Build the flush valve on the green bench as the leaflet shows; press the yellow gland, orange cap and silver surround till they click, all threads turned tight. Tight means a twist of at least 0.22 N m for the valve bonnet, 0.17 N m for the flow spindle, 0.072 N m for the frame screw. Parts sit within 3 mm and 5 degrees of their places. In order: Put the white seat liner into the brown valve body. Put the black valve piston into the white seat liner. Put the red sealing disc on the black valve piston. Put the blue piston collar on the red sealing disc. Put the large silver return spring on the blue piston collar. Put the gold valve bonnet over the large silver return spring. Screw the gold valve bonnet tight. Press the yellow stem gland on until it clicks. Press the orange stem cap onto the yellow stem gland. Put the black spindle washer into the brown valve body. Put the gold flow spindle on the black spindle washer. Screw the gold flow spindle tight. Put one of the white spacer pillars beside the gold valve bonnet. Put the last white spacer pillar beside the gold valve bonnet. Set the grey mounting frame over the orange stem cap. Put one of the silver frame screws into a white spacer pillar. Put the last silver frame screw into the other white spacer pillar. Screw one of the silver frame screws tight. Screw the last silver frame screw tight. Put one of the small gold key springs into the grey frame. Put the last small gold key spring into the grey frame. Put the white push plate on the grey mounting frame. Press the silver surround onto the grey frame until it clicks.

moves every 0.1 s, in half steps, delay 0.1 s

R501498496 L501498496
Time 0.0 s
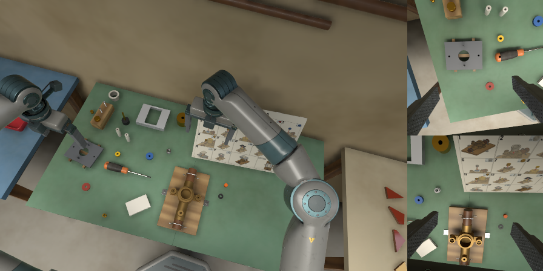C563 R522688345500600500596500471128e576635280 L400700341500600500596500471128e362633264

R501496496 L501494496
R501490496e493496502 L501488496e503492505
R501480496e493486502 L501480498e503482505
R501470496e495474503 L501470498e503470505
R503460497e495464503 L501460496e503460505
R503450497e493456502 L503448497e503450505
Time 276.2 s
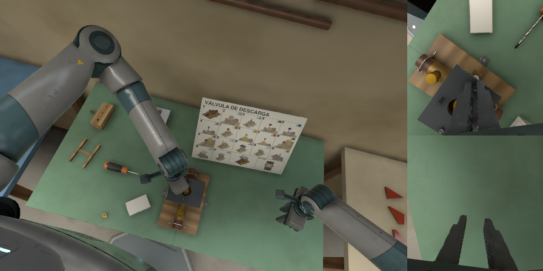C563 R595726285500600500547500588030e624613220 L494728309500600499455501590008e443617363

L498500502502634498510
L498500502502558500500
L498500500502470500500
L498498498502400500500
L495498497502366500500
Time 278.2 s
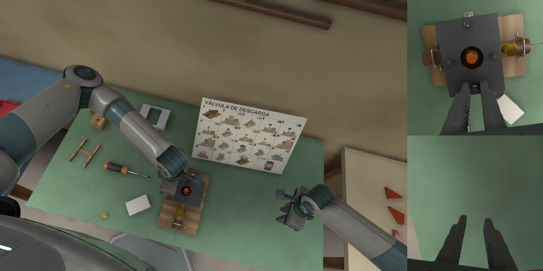C563 R595726285500600500547500588030e624613220 L494728310500600500489500401018e426648359

L498498498502352500500
L498500498500352500500
L496500499502352500500e479568462
L496500499500352500500
L498498498500358500500
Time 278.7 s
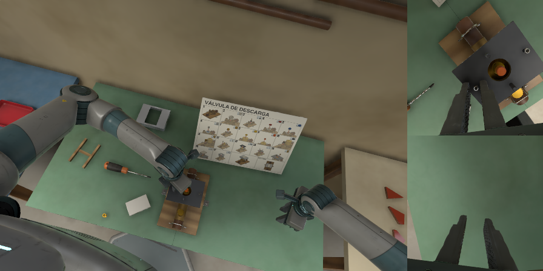C563 R595726285500600500547500588030e624613220 L494728310500600500579500439018e420662353

L498498498500396500500
hold
L498500498502476500500
hold
hold
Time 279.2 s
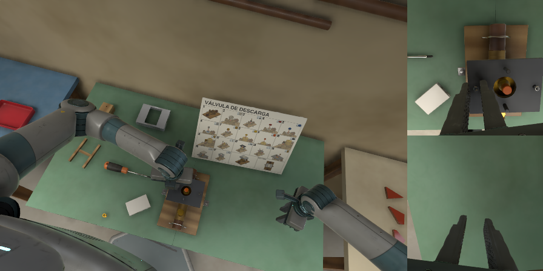C563 R595726285500600500547500588030e624613220 L494728310500600500600500490018e418671347

L498498498
L498498498500508500482
L498498498500546500500
L498498498500590500500e514450534
L496498499500624500500
L496498499500640500500
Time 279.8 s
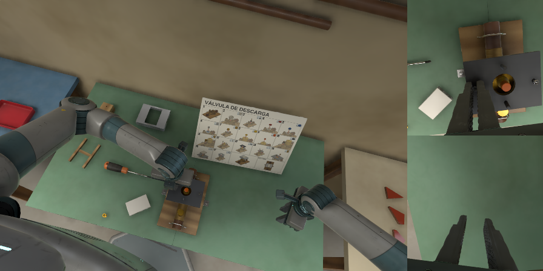C563 R595726285500600500547500588030e624613220 L494728310500600500596500472008e419668348

L494498499500646502500
L494498499500648502500e527426539
L494498499500650502500
L494498499500650502500
L494498501502650502500
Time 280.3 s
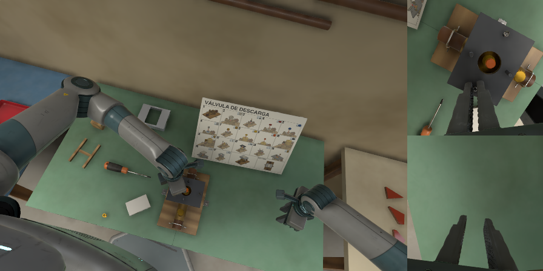C563 R595726285500600500547500588030e624612220 L494728310500600500529500404008e423654356

L492498502502648500500e533426525
L492498502502648500500
L493498504502648500500
L493498504502650502500
L495498503502650502500
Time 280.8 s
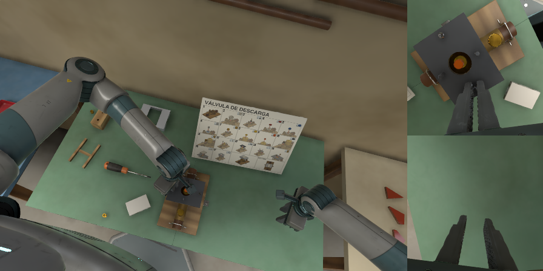C563 R595726285500600500547500588030e624612220 L494728309501600499434500425008e429641361

L495498503502650502500
L495500503502648502500
L495500505502648500500e546426504
L495500505502648500500
L497500505502650500500
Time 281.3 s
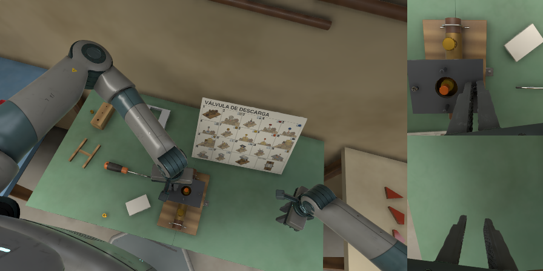C563 R595726285500600500547500588030e624612220 L494728309500600499402500518008e436628363

L497500505502650500500
L497500505502650500500
L497500505502650498500
L498500502502650498500
L498500502502634498510
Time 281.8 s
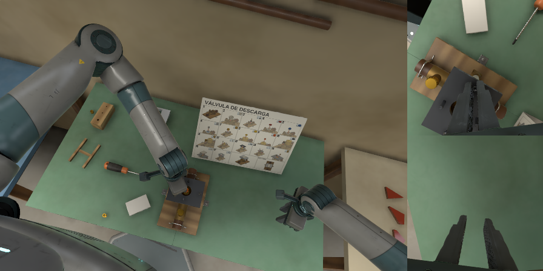C563 R595726285500600500547500588030e624613220 L494728309500600499465501594008e445614362

L498500502502558500500e511492495
L498498500502470500500e471542509
L498498498500400500500
L496498499500368500500
L496498499500356500500
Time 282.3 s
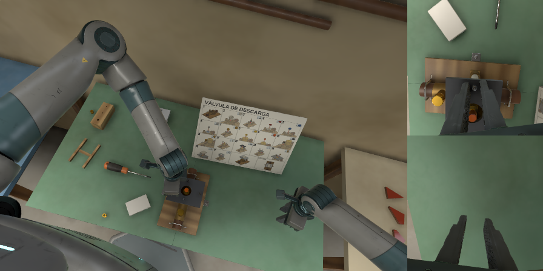C563 R595726285500600500547500588030e624613220 L494728310500600499492501600018e446614362

L496498499502352500500
L498498498502350500500
L498500498502350500500
L498500500500352500500
L496500501500352500500
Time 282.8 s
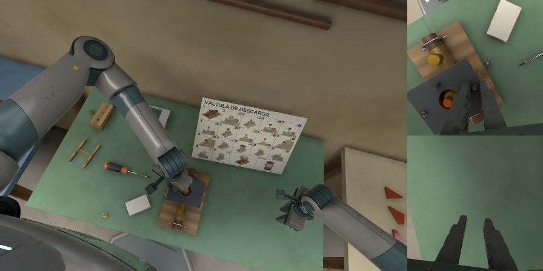C563 R595726285500600500547500588030e624613220 L494728310500600500411500546018e436627363

L496498501500352500500
L498498498500352500500
L498498498500350500500
L498500498500350500500
L498500498500352502500e475564479
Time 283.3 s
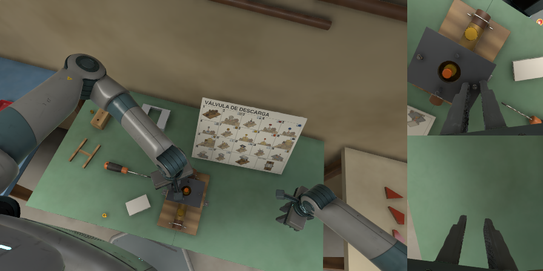C563 R595726285500600500547500588030e624613220 L494728310500600499414500449018e429641361

L496500499500352502500
L498498498502356500500e480556476
L498500498502358500500e483548479
L498498498502360500500
L498500498500356500500
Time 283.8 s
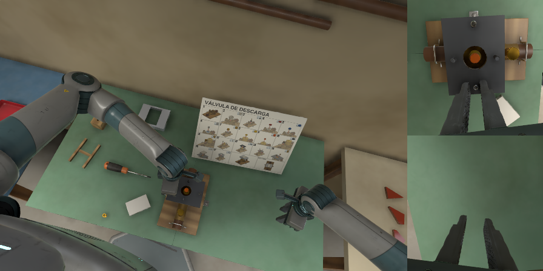C563 R595726285500600500547500588030e624612220 L494728310500600500498500400018e423653357

L498498498500354500500
L496500499500352500500e478566460
L496498499500352500500
L496498499500354500500
L498500498502388500500
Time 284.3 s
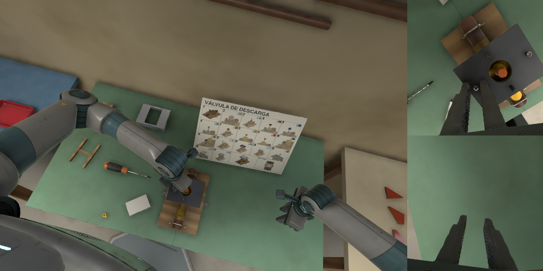C563 R595726285500600500547500588030e624612220 L494728310500600500583500444018e419666350

L498500498502432500500
hold
hold
hold
hold
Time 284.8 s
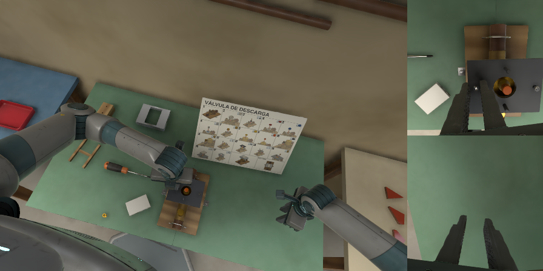C563 R595726285500600500547500588030e624612220 L494728310500600500600500491018e417673345

L498498498500546500482
L498498498500592500500e513450538
L498498500500628500500
L496498501500642500500
L496498501500648500500
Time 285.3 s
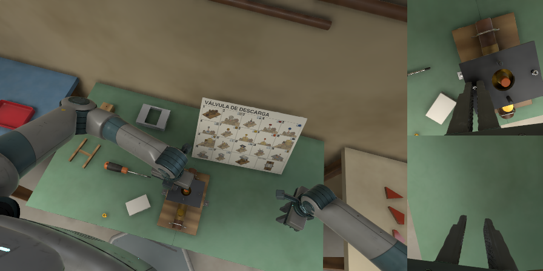C563 R595726285500600500547500588030e624612220 L494728310500600500590500455008e419668349

L494498501500650500500
L494498501500650500500e527424539
L494498501502648502500
L494498501502648502500
L494498501502650502500
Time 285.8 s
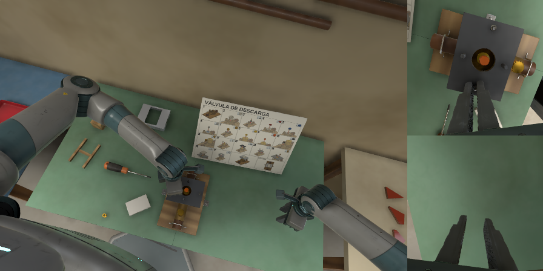C563 R595726285500600500547500588030e624613220 L494728310501600499509499400008e423654357

L494498501502650500500
L494498501502650500500e536424523
L495498503502650500500
L495498503502650502500
L495498503502650502500
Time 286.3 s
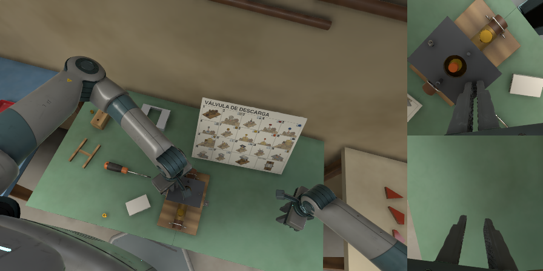C563 R595726285500600500547500588030e624613220 L494728309501600499420500440008e429640362

L495498503502650502500
L495498503502648500500
L497498503502648500500
L497498503502648500500
L497500503502650500500
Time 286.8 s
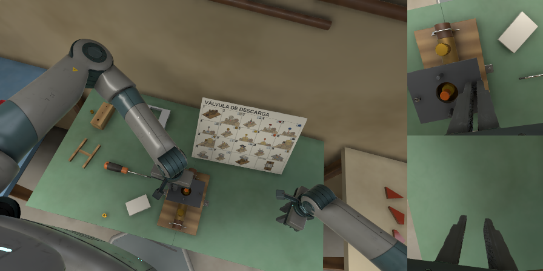C563 R595726285500600500547500588030e624613220 L494728309500600499407500537007e437627363

L497500503502650500500
L497500503502650500500
L497500503502650500500
L497500503502636500510
L497500503500560500500
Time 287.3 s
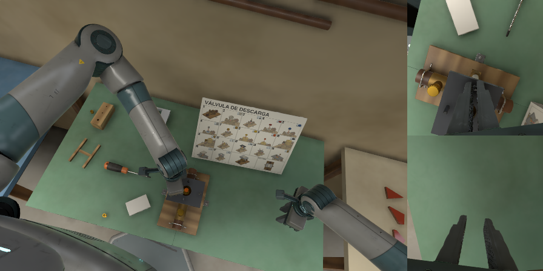C563 R595726285500600500547500588030e624613220 L494728309500600500484501599007e445614362

L496500501500474502500
L496498499500404500500
L496498499500372500500
L498498498502360500500
L498498498502356500500
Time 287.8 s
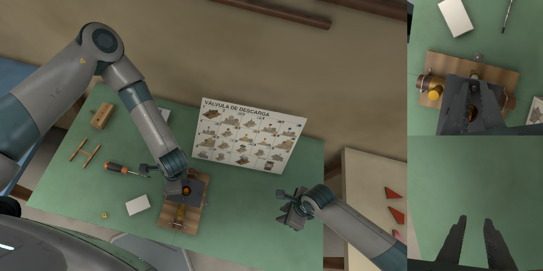C563 R595726285500600500547500588030e624613220 L494728310500600499475500597017e444615362

L500498498500356500500e464558502
L498500498500356500500
L498500498500356500500
L496500499500356500500
L496498499502356500500
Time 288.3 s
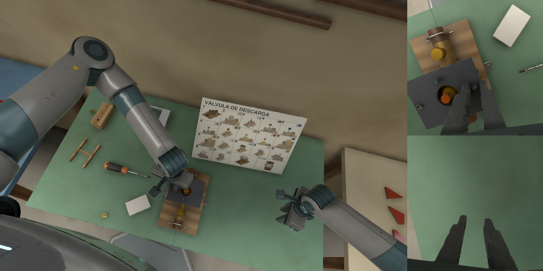C563 R595726285500600500547500588030e624612220 L494728310500600499405500532017e437627363

L496498499502356500500
L498500498502356500500
L498500500500356500500
L498500500500356500500e472560484
L498500500500356500500
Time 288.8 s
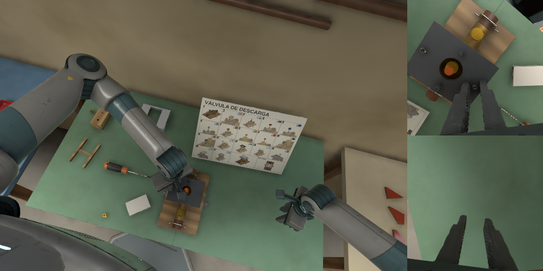C563 R595726285500600500547500588030e624612220 L494728310500600500421500438017e429641361

L498500498500356500500
L498498498500356500500
L498498498500356500500
L496498499500356500500
L496500499500356500500
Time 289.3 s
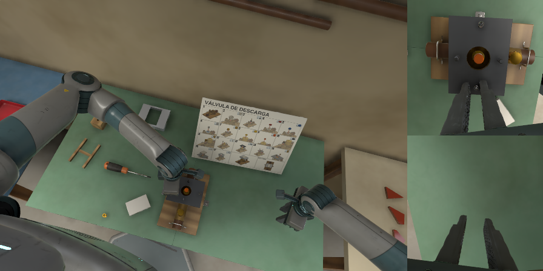C563 R595726285500600500547500588030e624612220 L494728310500600500509500400017e423654357

L496500499502356500500e481566461
L498500498500356500500
L498500498500362500500
L498500498500400500500
L498500498502442500500
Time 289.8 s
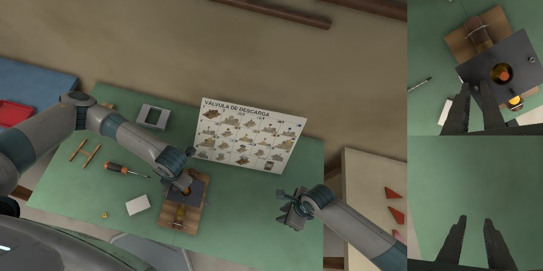C563 R595726285500600500547500588030e624612220 L494728310500600500588500452017e418668349

hold
L498498498
L498498498500498500500
hold
hold
hold
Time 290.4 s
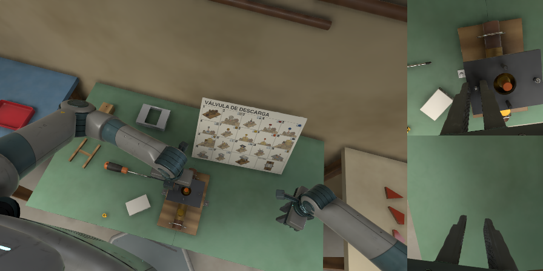C563 R595726285500600500547500588030e624612220 L494728310500600500597500476017e418671346

hold
L498498498
L498498498500508500483
L498498498500546500500e509472521
L498498498500588500500
L496498499500622500500
L494498499500638500500
L494498499500644500500e524426542
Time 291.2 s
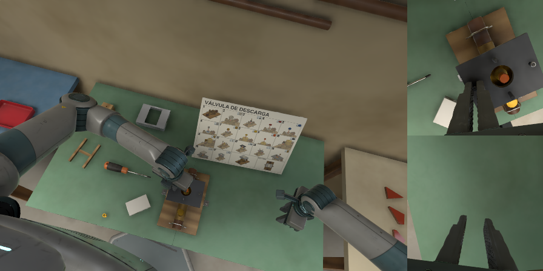C563 R595726285500600500547500588030e624612220 L494728310500600500582500443007e419666350

L494498499500646502500
L494498499502648502500
L494498501502648502500
L494498501502648500500
L492498502502646502500
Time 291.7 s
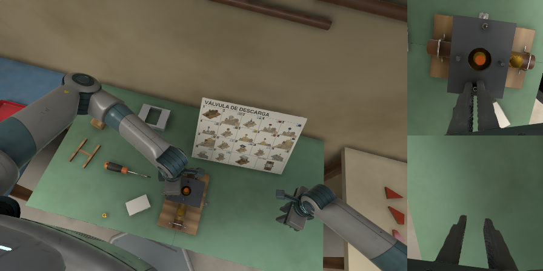C563 R595726285500600500547500588030e624612220 L494728309501600500496500400007e424652357

L492498502502646502500e536428523
L493498504502644502500e537426520
L495498503502624502500e534438515
L495498503502600502500
L495498503502582502500
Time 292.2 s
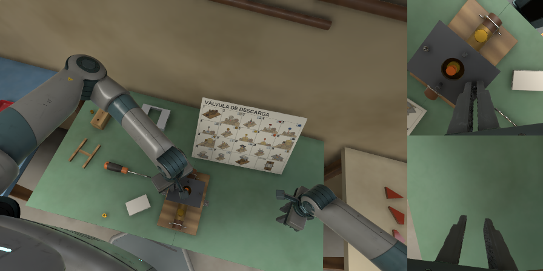C563 R595726285500600500547500588030e624612220 L494728309500600499415500448007e430639362

L495498503502574500500
L495498505500570500500
L495498505502570500500
L495498505502568500500
L495498505502568500500
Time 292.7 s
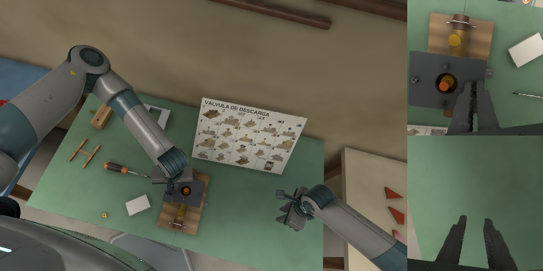C563 R595726285500600500547500588030e624612220 L494728309500600499400500498007e433632363

L495498505502568502500
L497498505502570502500
L497498505502570500500e525462500
L497498505502568500500
L497498505502554500500
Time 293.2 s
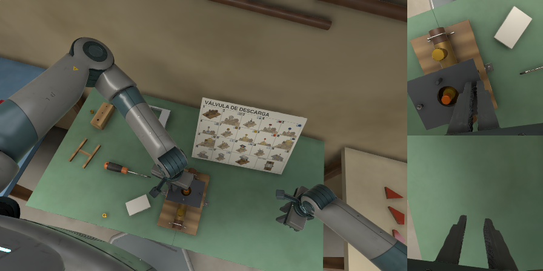C563 R595726285500600500547500588030e624612220 L494728309500600499410500544007e437626363

L497498505502542500500
L498498498500486500500
hold
hold
hold
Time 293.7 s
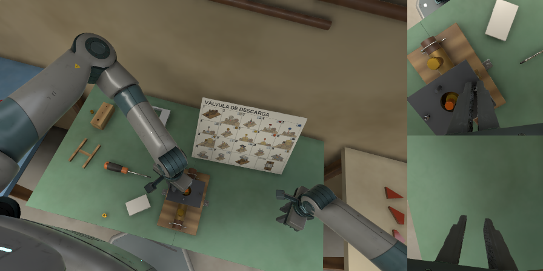C563 R595726285500600500547500588030e624612220 L494728309500600499418501558007e439624363

hold
L498498498500510500500
L498498498500522500500
L498498498500534500500
L498498498500536500500
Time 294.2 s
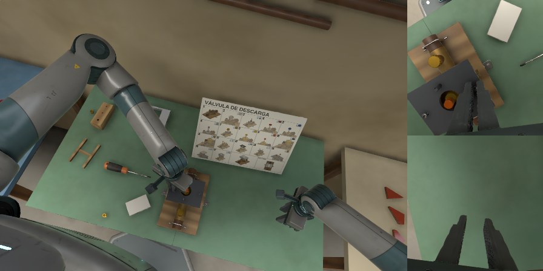C563 R595726285500600500547500588030e624612220 L494728309500600499418501558007e439624363

L498498498500528500500
hold
hold
hold
hold
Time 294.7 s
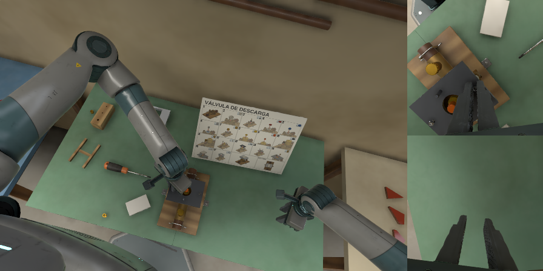C563 R595726285500600500547500588030e624612220 L494728309499600499429500570008e440622363

L498498498500512498500
L498498498500524498500
L498498498500532500500
L498500498500534500500
L498500498500526500500
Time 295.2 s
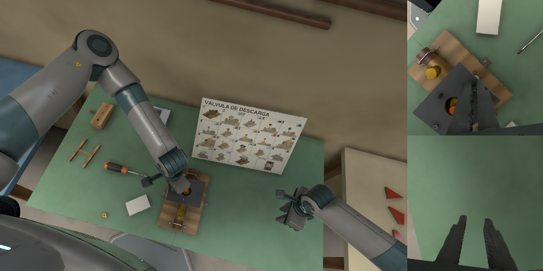C563 R595726285500600500547500588030e624612220 L494728309499600499438501578008e441621363

hold
hold
hold
hold
L498498498500512500500
L498498498500524500500
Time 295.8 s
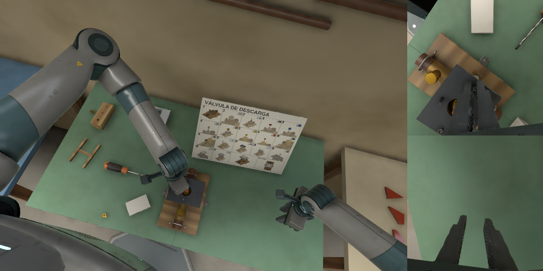C563 R595726285500600500547500588030e624612220 L494728309499600499445501583008e442619363

L498498498500534500500
L498498498500534500500
L498500498500526498500
hold
hold
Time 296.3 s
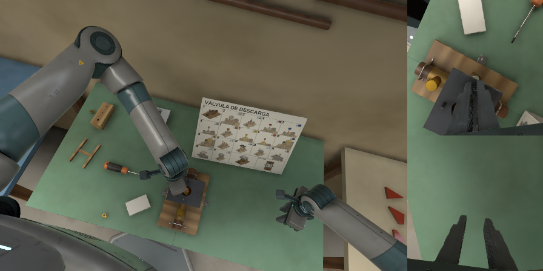C563 R595726285500600500547500588030e624612220 L494728309499600499461501592008e444617363

hold
hold
L498498498500458500510
L498498498500414502500
L498498498500378502500
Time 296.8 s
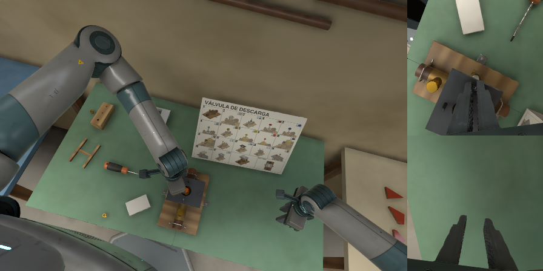C563 R595726285500600500547500588030e624612220 L494728309500600499460501592009e443617363

L498500500500364502500
L498500500502360502500
L498500500502360502500
L498498498502358502500
L498498498502358500500
